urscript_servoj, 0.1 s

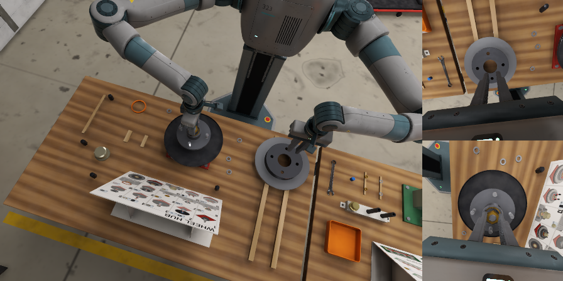R joints 97 43 -104 119 -91 80 166, 529 -200 168, 1 0 -100, 100 -2 1, 29. L joints 83 45 -80 123 88 -97 78, 505 199 203, 0 0 -100, 0 -100 0, 20. Torso joints 803. Base. Camera 932 -59 1044, -39 -6 -92, -29 95 6
servoj([1.6920, 0.7529, -1.8157, 2.0693, -1.5830, 1.3878, 2.9016]) # right
rq_move(197) # right
servoj([1.4476, 0.7795, -1.3962, 2.1434, 1.5408, -1.6930, 1.3570]) # left
rq_move(216) # left
set_torso([0.803])
set_base([0.000, 0.000, 0.0000])

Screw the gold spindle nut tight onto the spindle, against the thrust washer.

servoj([1.6910, 0.7527, -1.8162, 2.0702, -1.5833, 1.3875, 2.9057]) # right
rq_move(255) # right
set_base([0.000, 0.000, 0.0003])
